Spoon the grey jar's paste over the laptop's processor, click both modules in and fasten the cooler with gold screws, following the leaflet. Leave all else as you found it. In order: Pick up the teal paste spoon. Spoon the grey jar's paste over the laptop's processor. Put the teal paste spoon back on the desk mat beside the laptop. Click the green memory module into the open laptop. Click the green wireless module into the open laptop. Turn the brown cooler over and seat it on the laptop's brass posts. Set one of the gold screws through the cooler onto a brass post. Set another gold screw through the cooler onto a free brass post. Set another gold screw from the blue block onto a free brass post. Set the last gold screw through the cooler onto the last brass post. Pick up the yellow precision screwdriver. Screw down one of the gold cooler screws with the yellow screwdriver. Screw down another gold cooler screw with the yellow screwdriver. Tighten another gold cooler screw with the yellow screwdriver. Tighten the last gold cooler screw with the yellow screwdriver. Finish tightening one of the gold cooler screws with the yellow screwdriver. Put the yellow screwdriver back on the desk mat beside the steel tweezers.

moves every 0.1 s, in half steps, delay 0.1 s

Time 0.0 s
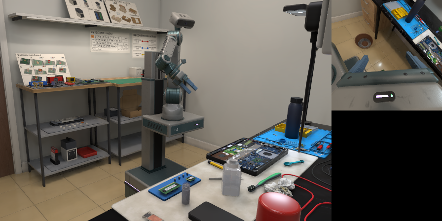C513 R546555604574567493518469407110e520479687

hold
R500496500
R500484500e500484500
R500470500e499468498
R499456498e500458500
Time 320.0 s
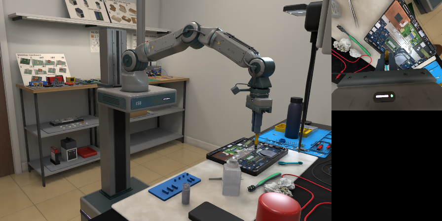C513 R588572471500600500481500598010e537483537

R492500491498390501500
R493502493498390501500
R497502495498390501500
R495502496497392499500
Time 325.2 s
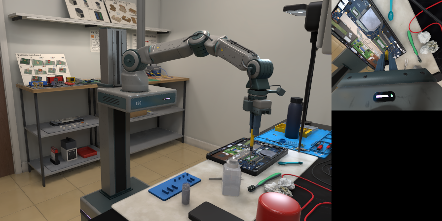C513 R587573471500600499531499405010e546491546

R498498501501390502500
R499500503499390503500
R495500503498390501500
R495498503498390501500e492484496
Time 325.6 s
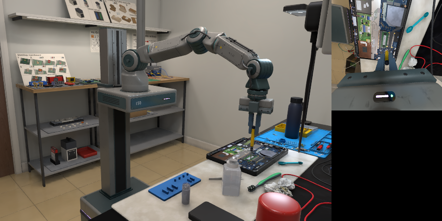C513 R586573471500600500590500457010e544488544

R494498499498392501500
R496500498498392501500
R495500496500390500500
R496500501498390501500
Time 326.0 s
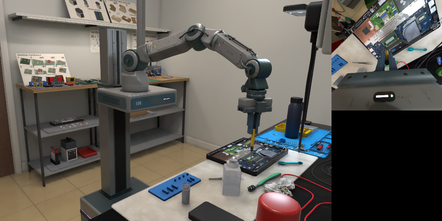C513 R585573471500600500594500534010e541484542

R496500498498390501500e490492490
R498498497498390501500
R497500495498390501500
R499498496498390501500
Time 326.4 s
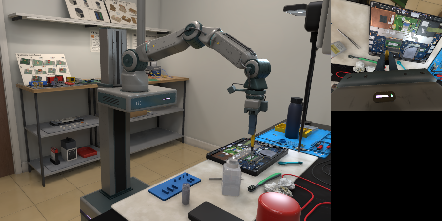C513 R585573471500600500540500592010e539482539

R499498496498390501500
R502500496498390501500
R504500495498390501500
R504498495498390501500e488502486
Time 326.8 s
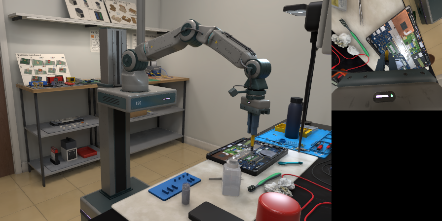C513 R585573470500600500462500592010e535481535

R503500498498390501500
R504500499498390501500
R504498499498390501500
R503498498500390500500
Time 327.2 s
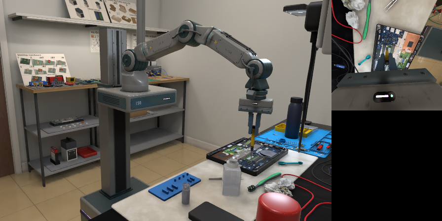C513 R586573469500600500407500536010e532482532

R503500498500398500500
R502500499500436500500
R499500503499476498500
hold
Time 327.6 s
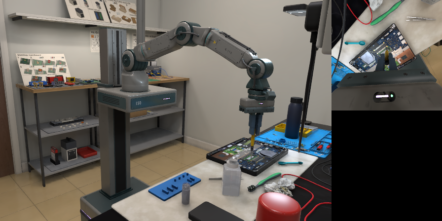C513 R586573469500600500402500478010e530482529

R500500500500500500500
hold
R500500500
hold
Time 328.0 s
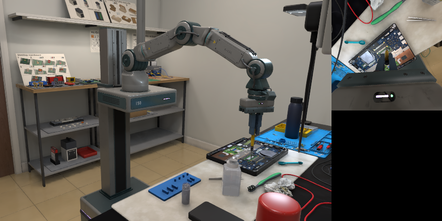C513 R586573469500600500403500478010e529482529

R497502499
R499506498
R500508500
R500508500
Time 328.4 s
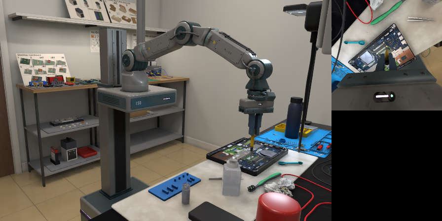C513 R586574469500600500402500478010e529482528

hold
hold
hold
R498504501500544500500
R497504502500588500500e517498518
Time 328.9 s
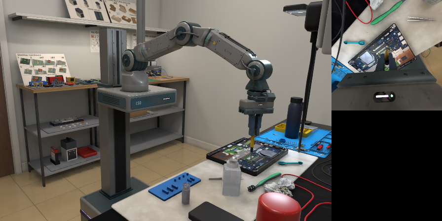C513 R586574469500600500402500478010e529482528

R494504502502610499500
R496504501503612501500
R497504502503612501500
R497504502503610501500
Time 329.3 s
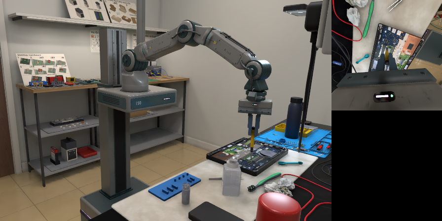C513 R585574469501600500412501547010e532482531

R496504505500610500500e520500522
R496504505502612499500
R496504505502612499500
R499504503503612501500
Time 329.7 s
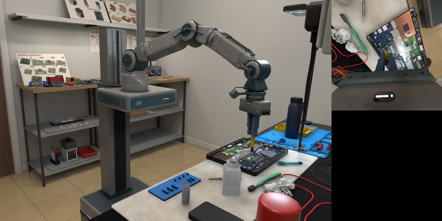C513 R585574470501600499472501596010e535481535

R501504504503610501500
R501504504503610501500
R499504506502612499500e522510521
R502504503503612501500
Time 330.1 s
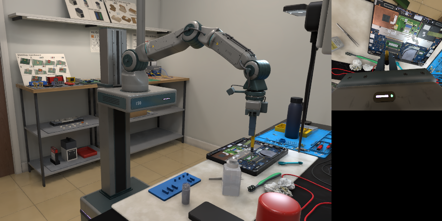C513 R585574471501600500550500587010e538482538

R503504505501612502500
R502504503503612501500
R502504503502610499500
R503504501503610501500
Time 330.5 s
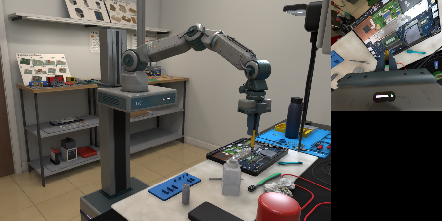C513 R585574471500600499597500524010e542485542

R503504501503612501500
R503504501502612499500e517522510
R502504499502612499500
R503504498503610501500
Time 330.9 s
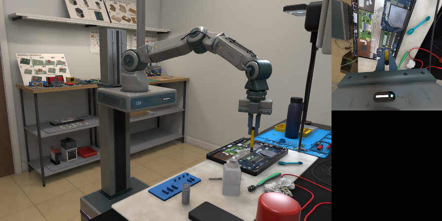C513 R586574471501600500584499446010e544488544

R502504496503610501500
R501504497502612499500
R501504497500612500500
R501504497501604502500e507520507
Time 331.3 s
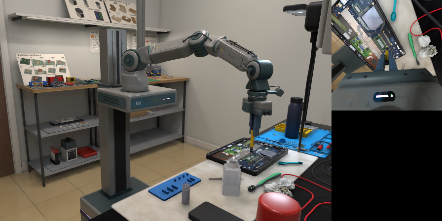C513 R587574470501600500520500402010e546491545

R501502497501566502500
R498498501500526500500
R497496502
R498494501500494500500
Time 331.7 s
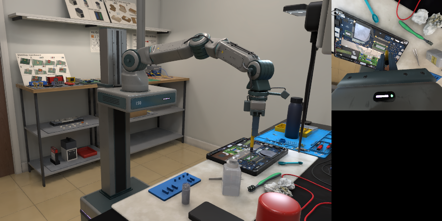C513 R587574470500600500471500404010e547493546

R500494500500456500500
R500496500500414500500
R498498504498394501500e497488495
R498500504498390501500
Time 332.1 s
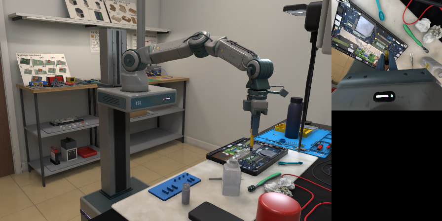C513 R587573470500600500502500400010e546491546

R499500506498390501500
R498498504498390501500
R495498503498390501500
R497500502499390503500e493490493
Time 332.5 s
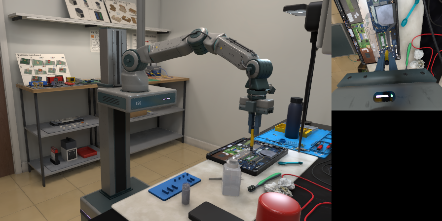C513 R586573471500600499573500432010e545488545

R497498499499392503500
R496502501498390501500
R495500496500390500500
R494498499498390501500
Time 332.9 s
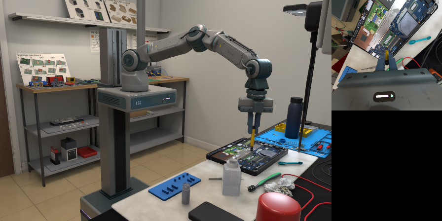C513 R585573471500600500600500505010e542485543

R497498499498390501500e488488489
R497498499498390501500
R497500495498390501500
R498500494498390501500
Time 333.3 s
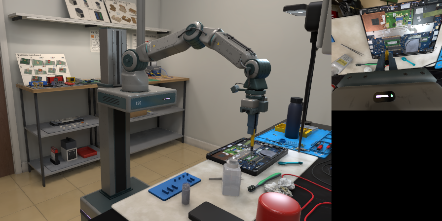C513 R585573471500600500565500576010e539482540

R499500496498390501500e488498486
R501498497498392501500
R501500497498390501500
R501498494498390501500
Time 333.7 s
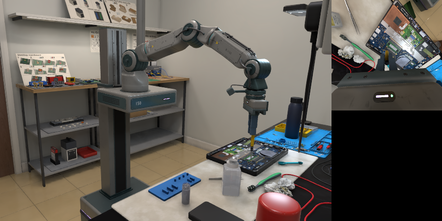C513 R585573470500600500491500600010e536481537

R504498495498390501500
R505498497498390501500
R503500498498390501500
R504500499498390501500e489500488
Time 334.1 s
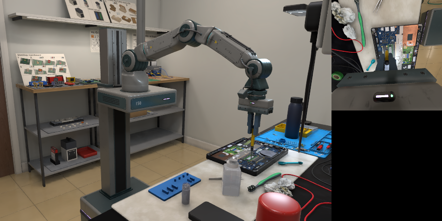C513 R585573469500600500422500562010e533481533

R504500499498390501500
R504500499500398500500
R500500500500436500500
R500500500500476500500
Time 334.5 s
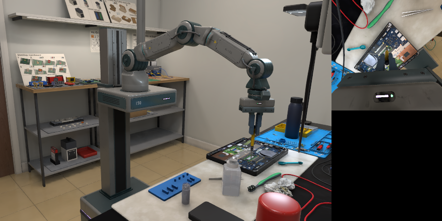C513 R586573469500600500401500488010e530482529

hold
R500500500
hold
R500502500
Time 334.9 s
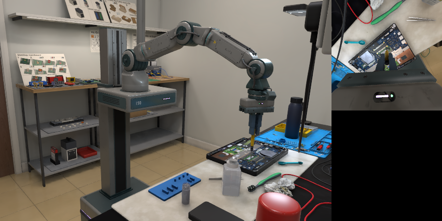C513 R586573469500600500402500478010e530482529

R500506500
R500510500
R500508500
R500504500
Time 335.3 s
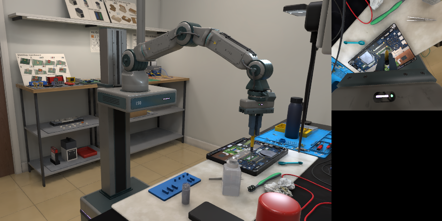C513 R586574469500600500402500478010e530483529

hold
hold
R498504501500544500500
R494504499502588499500
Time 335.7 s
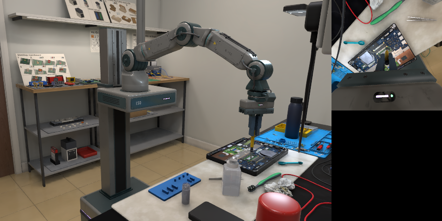C513 R586574469500600500402500481010e530483529

R494504499502608499500e515498519
R496504501502610499500
R495504503500612500500
R496504505500612500500
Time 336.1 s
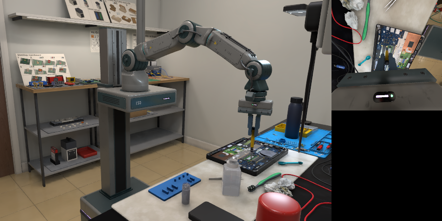C513 R585574469500600500416500555010e532482532

R497504502503612501500
R498504504503612501500
R496504505502612499500
R499504506500612500500e520506522
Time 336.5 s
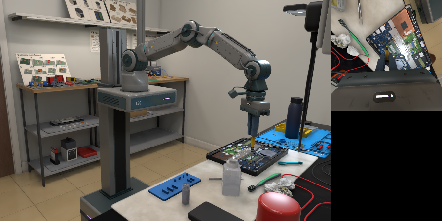C513 R585574470500600500482500598010e535482535

R499504503503612501500
R501504504503610501500
R501504504502610499500
R501504504502612499500e520512518
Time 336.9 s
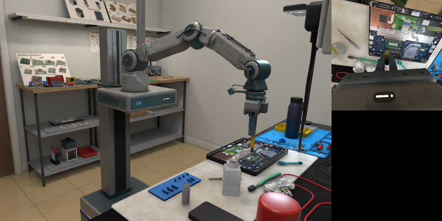C513 R585574471500600500558500581010e539483539

R502504503503612501500
R504504502503610501500
R503504501503610501500
R501506502502612499500
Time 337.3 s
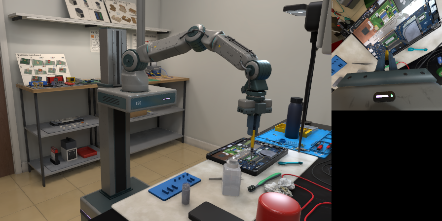C513 R585574471500600500599500514010e542485542

R501506502502612499500
R503506501502612499500e516522513
R503506498503612501500
R503506498503610501500
